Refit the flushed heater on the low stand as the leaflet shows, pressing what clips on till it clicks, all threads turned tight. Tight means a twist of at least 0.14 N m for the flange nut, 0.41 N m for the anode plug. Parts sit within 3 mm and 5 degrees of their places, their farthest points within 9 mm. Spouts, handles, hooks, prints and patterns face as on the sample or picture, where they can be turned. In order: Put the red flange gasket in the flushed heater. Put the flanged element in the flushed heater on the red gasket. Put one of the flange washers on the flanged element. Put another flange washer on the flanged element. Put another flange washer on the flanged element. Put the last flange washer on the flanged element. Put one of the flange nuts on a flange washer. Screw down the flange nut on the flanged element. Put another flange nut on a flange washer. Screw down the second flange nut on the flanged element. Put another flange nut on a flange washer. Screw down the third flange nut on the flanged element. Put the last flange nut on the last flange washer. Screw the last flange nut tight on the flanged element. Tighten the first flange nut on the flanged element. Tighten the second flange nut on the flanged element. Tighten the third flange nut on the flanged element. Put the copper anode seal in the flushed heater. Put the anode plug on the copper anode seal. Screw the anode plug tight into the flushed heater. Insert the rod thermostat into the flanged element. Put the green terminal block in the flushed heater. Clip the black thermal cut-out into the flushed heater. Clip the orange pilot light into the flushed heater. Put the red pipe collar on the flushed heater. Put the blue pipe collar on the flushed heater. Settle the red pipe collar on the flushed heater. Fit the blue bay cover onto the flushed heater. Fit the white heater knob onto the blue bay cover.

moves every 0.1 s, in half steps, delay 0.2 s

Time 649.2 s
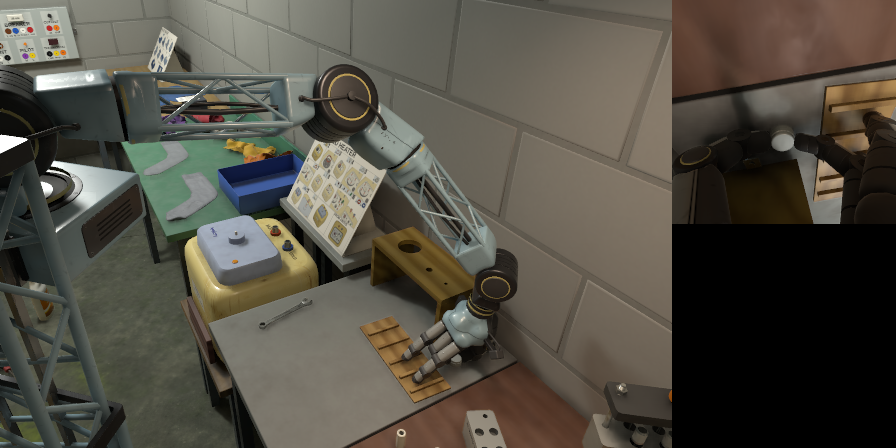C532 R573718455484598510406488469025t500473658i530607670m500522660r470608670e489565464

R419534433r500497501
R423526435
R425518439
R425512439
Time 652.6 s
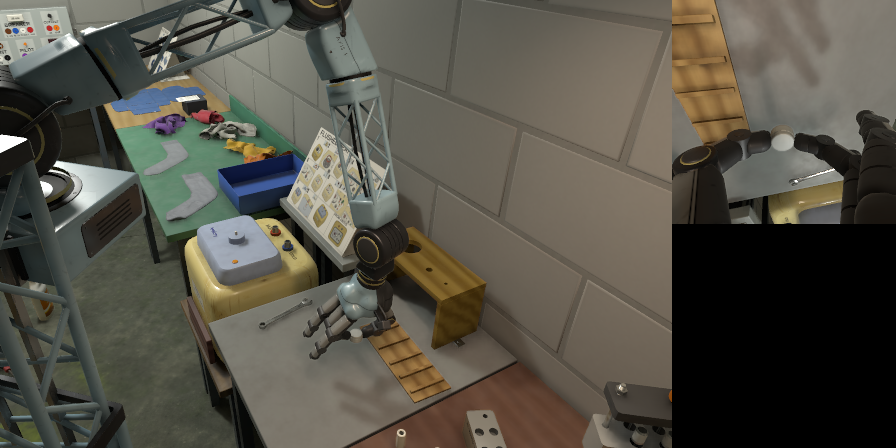C532 R513699459485598510406488469025t500473658i530602673m500522660r470601673e476521475

R416484605
R417484607503498501500
R416486605
R417486607
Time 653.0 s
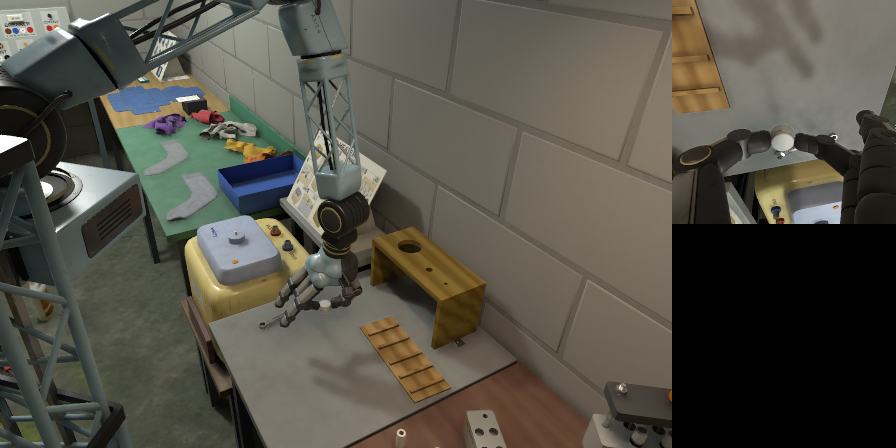C532 R495695479485598509406488468025t500473658i530602673m500522660r470601673e466513485

R415484606502500499500
R415484606
R416484605e456516545
R416484604e457516542
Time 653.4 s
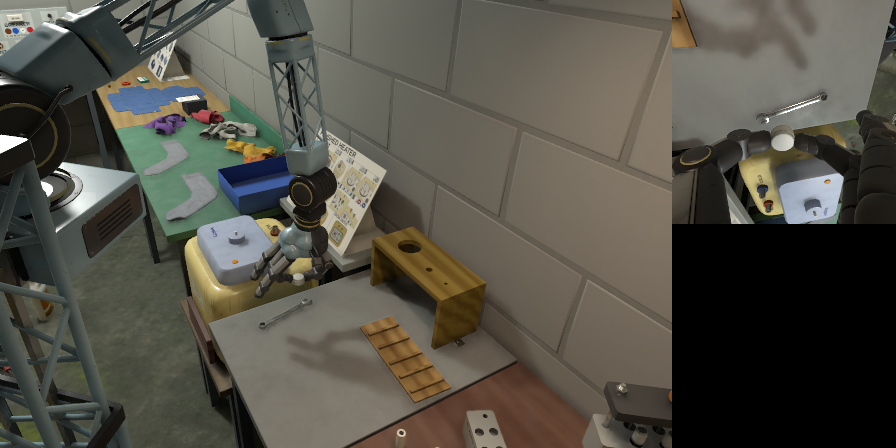C532 R478690499484598509406488468025t500473658i530602673m500522660r470601673e451509498

R415484602502498499500e455514538
R414484605e451516539
R416484604e449514535
R416484604e449516532
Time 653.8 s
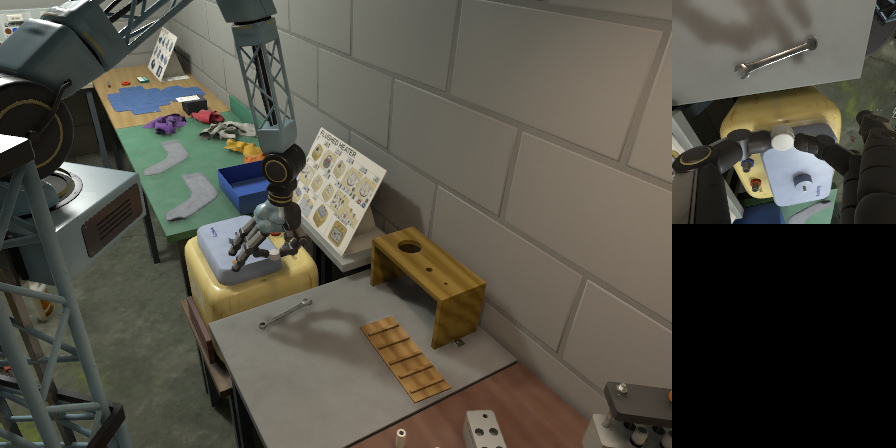C532 R461686520485598509406488467025t500473658i530602673m500522660r470601673e433505509

R416484604e452516529
R416488604e459518525
R418492600e464520522
R427502588e485526518
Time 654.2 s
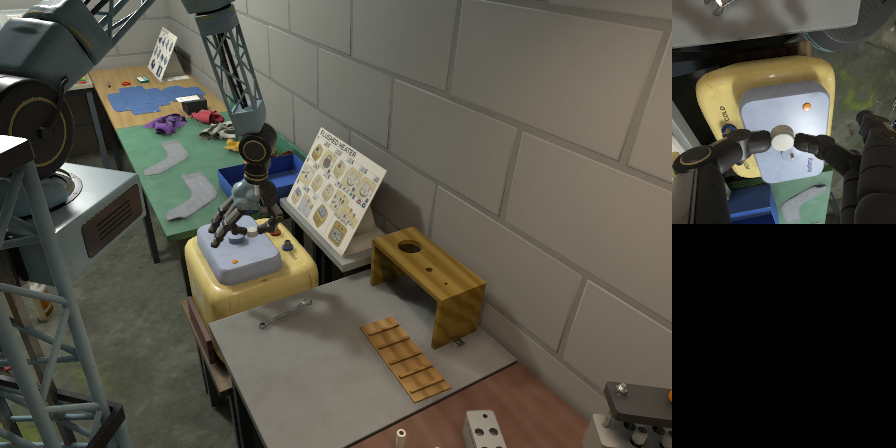C532 R443681541484598510406488467025t500473658i530602673m500522660r470601673e411504518

R440508574e505530513
R463520548e536532508
R480528525e561532503
R492524511e576522497
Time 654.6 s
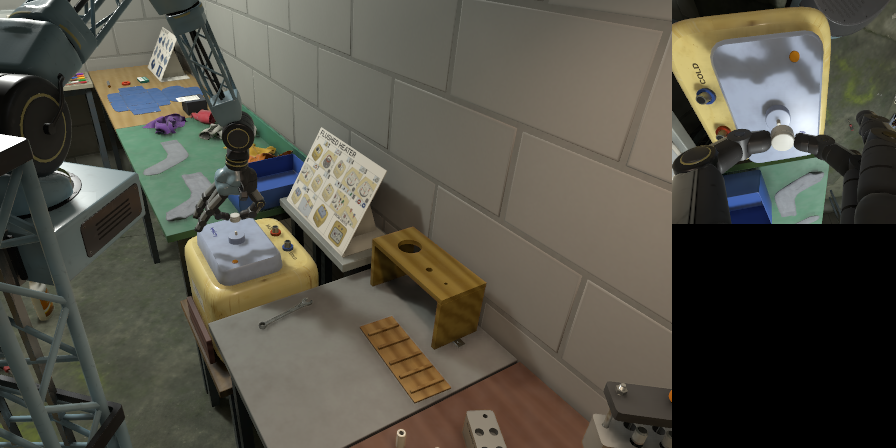C532 R429681557484598510406489466025t500473658i530602673m500522660r470601673e392507524

R498514505500500500500e578512492
Re574504489
hold
hold
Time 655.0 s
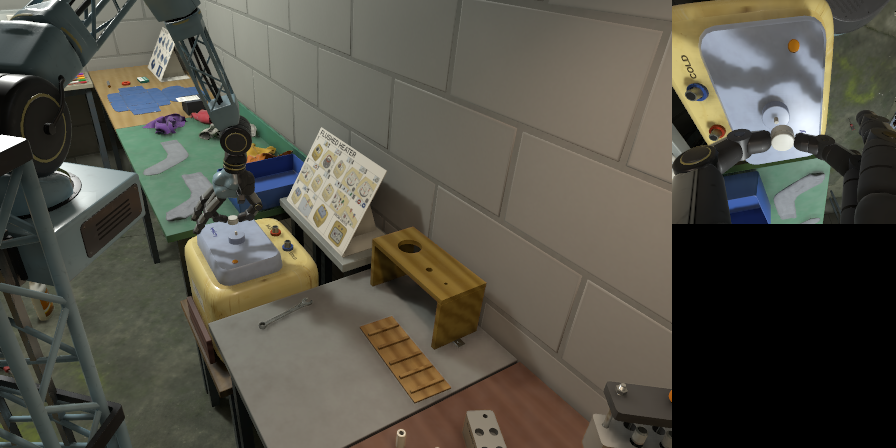C532 R428685558485598510406489467025t500473658i530602673m500522660r470601673e391511526

hold
hold
R499504507
R501506511
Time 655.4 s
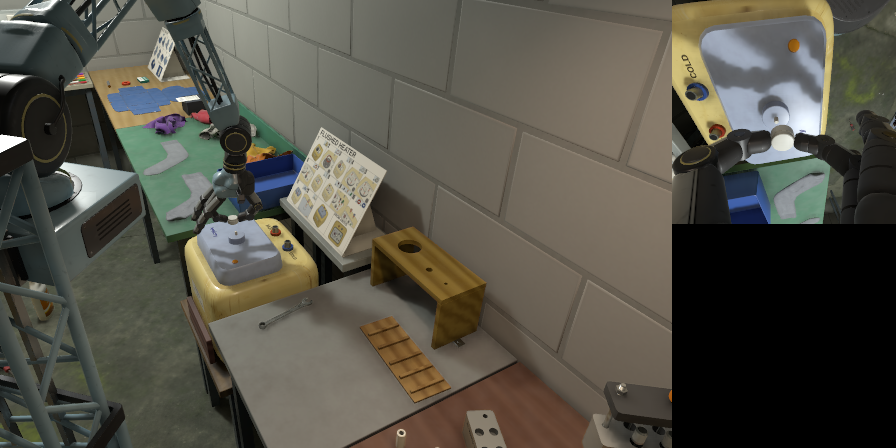C532 R428684559485598510406489466025t500473658i530602673m500522660r470601673e391511526

hold
hold
hold
R497508506499500498500
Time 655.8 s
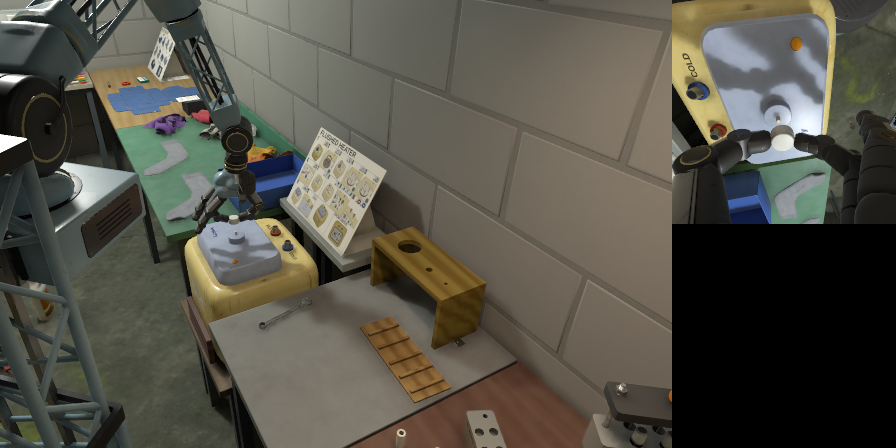C532 R428685559485598510406489466025t500473658i530602673m500522660r470601673e391511526

R497516506
R497524506499500498500
R500528504500500496500
R500530504
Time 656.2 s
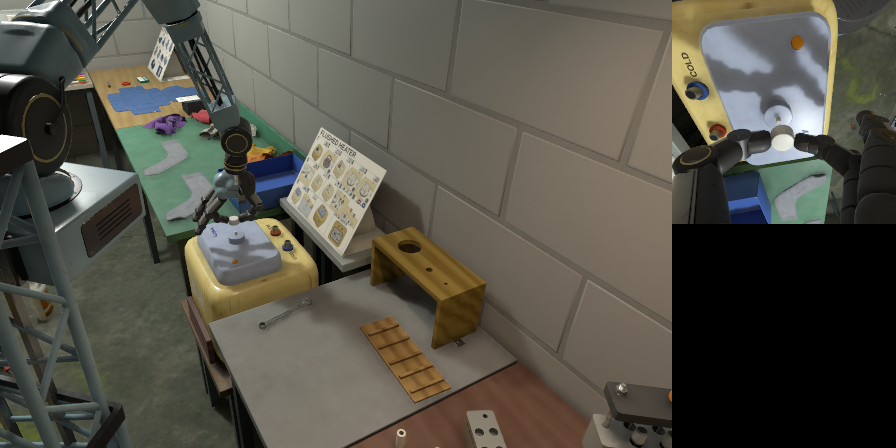C532 R428686560485598510406489466025t500473658i530602673m500522660r470601673e390512527

R497528504500500496500
R498526505
R498524505
R497520504
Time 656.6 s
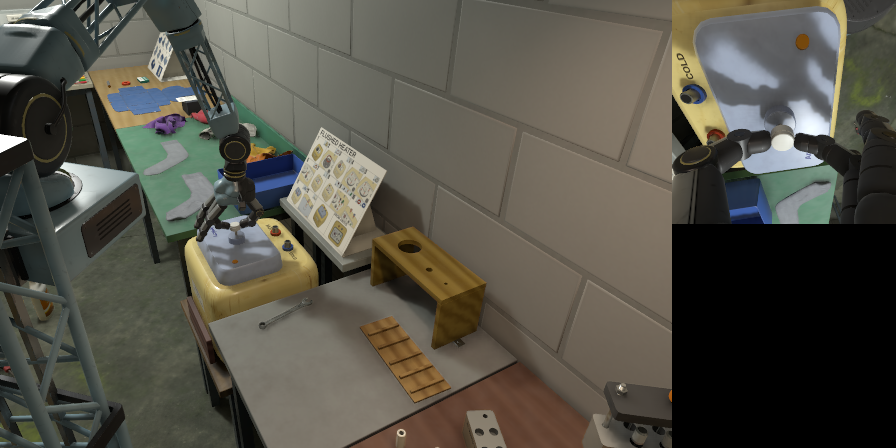C532 R429691560488599510406492466025t500473658i530602673m500522660r470601673e390517528

R497516504
R497510504
hold
hold
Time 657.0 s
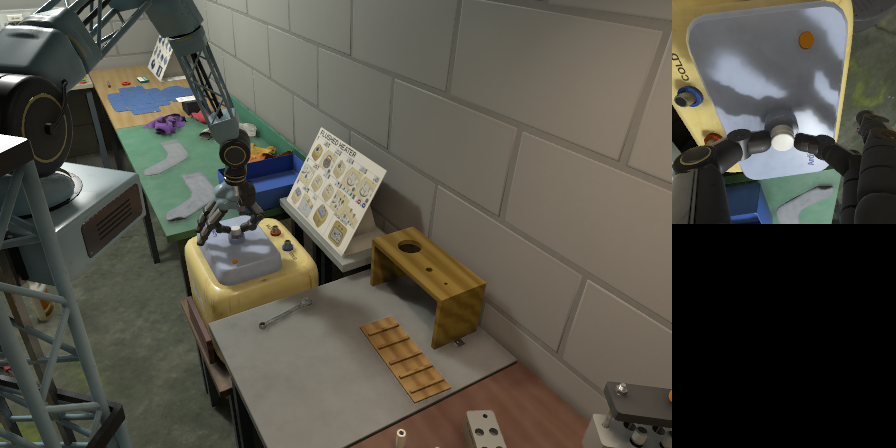C532 R429695560488599510406492467025t500473658i530602673m500522660r470601673e391519529

R497508504t500505498m500493497r500501500
R497514504t500509496i500502499m500486493r500503499
R497516504t500514493i500500499m500479488r500501500
R497516504t500515493i500498500m500478488r500497502
R497518504i500496502m500478489r500495502
